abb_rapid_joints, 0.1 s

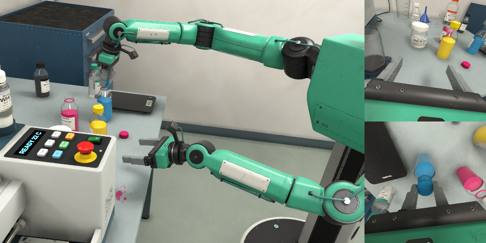R joints 56 85 -50 73 -101 86 -143, 500 -783 162, 11 -14 -98, 77 64 -1, 33. L joints 52 -18 -71 58 -154 19 18, 615 -415 93, 45 -86 -26, -89 -46 1, 97. Torso joints 543. Camera 1129 266 650, -64 -62 -46, -73 67 11
T_ROB_R: MoveAbsJ [55.7,84.8,-50.4,72.7,-100.7,86.2,-143.3], vmax, fine, tool0;
T_ROB_R: g_MoveTo 32.7;
T_ROB_L: MoveAbsJ [52.4,-18.5,-71.0,57.6,-153.9,19.1,18.4], vmax, fine, tool0;
T_ROB_L: g_MoveTo 96.5;
Set_torso [542.9];

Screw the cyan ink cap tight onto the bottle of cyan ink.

T_ROB_R: MoveAbsJ [58.9,80.0,-49.4,64.6,-100.7,94.9,-148.0], vmax, fine, tool0;
T_ROB_R: g_MoveTo 0.0;
T_ROB_L: MoveAbsJ [52.4,-18.5,-71.0,57.7,-153.9,19.1,18.4], vmax, fine, tool0;
T_ROB_L: g_MoveTo 97.1;
